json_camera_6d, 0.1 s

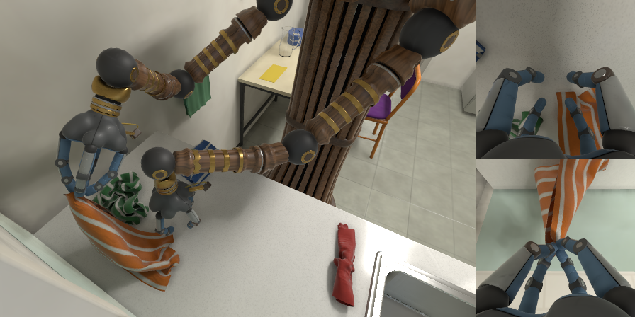R -361 66 555, -35 93 12, 37 25 -89, 0, tips 0 -7 178, 14 -1 180, 0 13 180, -13 -2 181. L -198 200 808, 0 67 74, 87 37 -33, 68, tips 0 44 179, 43 0 179, 0 -43 179, -43 0 179. Camera 1701, 0 -67 -75
{"right": {"position": [-0.361, 0.066, 0.555], "rotation": [0.858, 0.272, 0.435, 0.372, 0.254, -0.893], "gripper": 0.000, "thumb": [0.000, -0.007, 0.178], "index": [0.014, -0.001, 0.180], "middle": [0.000, 0.013, 0.180], "ring": [-0.013, -0.002, 0.181]}, "left": {"position": [-0.198, 0.200, 0.808], "rotation": [0.495, -0.647, 0.580, 0.869, 0.368, -0.331], "gripper": 0.068, "thumb": [0.000, 0.044, 0.179], "index": [0.043, 0.000, 0.179], "middle": [0.000, -0.043, 0.179], "ring": [-0.043, 0.000, 0.179]}}

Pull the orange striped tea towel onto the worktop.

{"right": {"position": [-0.360, 0.066, 0.555], "rotation": [0.858, 0.272, 0.435, 0.372, 0.254, -0.893], "gripper": 0.000, "thumb": [0.000, 0.007, 0.170], "index": [-0.011, 0.000, 0.164], "middle": [0.000, -0.011, 0.164], "ring": [0.013, 0.000, 0.164]}, "left": {"position": [-0.199, 0.200, 0.808], "rotation": [0.495, -0.648, 0.579, 0.869, 0.369, -0.330], "gripper": 0.068, "thumb": [0.000, 0.044, 0.179], "index": [0.044, 0.000, 0.178], "middle": [0.000, -0.043, 0.179], "ring": [-0.043, 0.000, 0.179]}}
